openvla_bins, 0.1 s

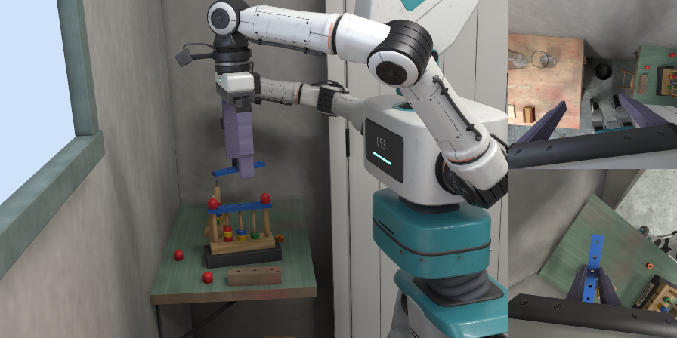R -47 -9 2087, 6 95 29, 47 23 -85, 25. L -27 -14 1233, 6 96 28, -21 -27 94, 128. Base. Camera 750, -6 -96 -28

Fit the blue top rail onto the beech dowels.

122 132 119 125 92 117 1 128 128 128 128 128 128 255 128 128 128
